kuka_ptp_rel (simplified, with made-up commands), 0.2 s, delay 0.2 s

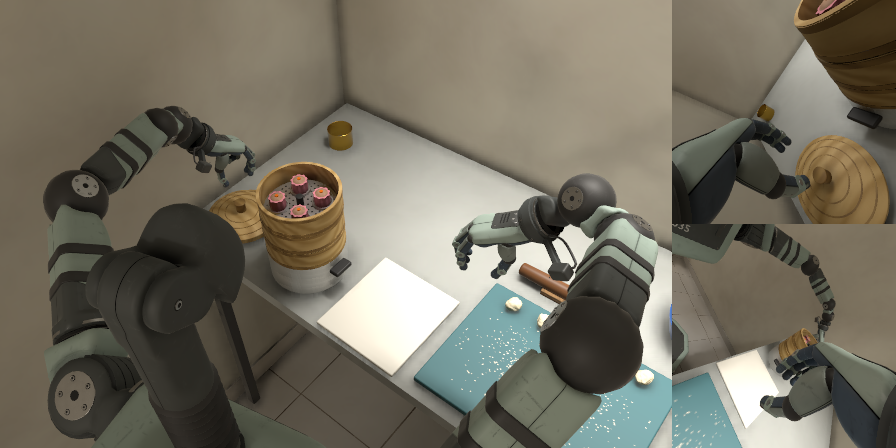R joints 143 23 7 79 -56 -64 -51, 495 -159 262, -2 14 -99, -8 99 14, 34, tips 13 16 104, 18 62 106, 3 63 105, -11 63 102. L joints 122 43 34 57 28 -37 -76, 638 403 133, -1 0 -100, -92 39 1, 43, tips 12 -11 104, 20 -67 105, 5 -67 105, -8 -34 56. Torso joints 629. Base. Camera -144 -306 1022, 60 37 -72, 46 -89 -7

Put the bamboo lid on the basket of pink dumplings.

R: GRIP(34.5)
L: PTP_REL {A1 -1.16, A2 0.27, A3 0.23, A4 0.52, A5 -0.26, A6 1.85, A7 1.63}
